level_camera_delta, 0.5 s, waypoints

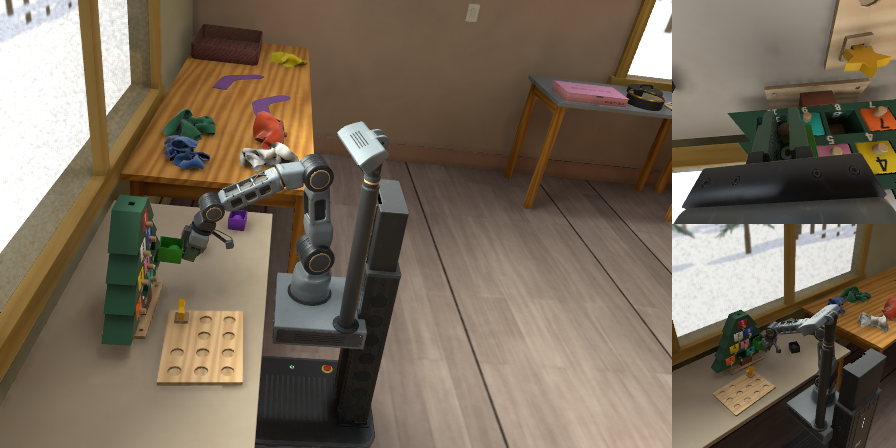R -326 1096 1551, -34 94 -6, 17 0 -98, 15. Base. Camera 1261, 7 51 86, 99 -13 0

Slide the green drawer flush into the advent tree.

R486503501500501499485 B500500500
